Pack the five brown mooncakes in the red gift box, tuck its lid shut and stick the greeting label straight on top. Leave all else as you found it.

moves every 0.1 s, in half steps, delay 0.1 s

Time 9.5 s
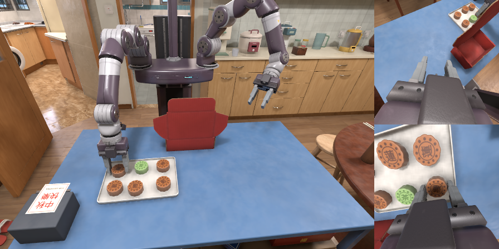C534 R436638374501599486400500491054e436535434 L573594425452567443423500564046e572497484

hold
R499498502500500500497
hold
R499494502500500500497
R499472504
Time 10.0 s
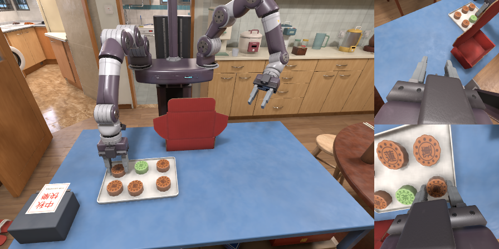C534 R436638374501599487400500491051e436535434 L573594425452567443423500564046e572497484

R501446508
R505430532
R509428560 L500498503
R516448586
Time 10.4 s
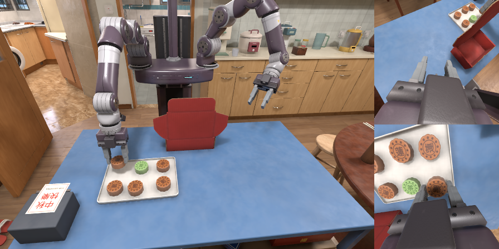C534 R437626380501599486400500491051e436521439 L573594424452567443423499564046e572497484

R524470603500500500500
R537484605
R548486598
R563488588
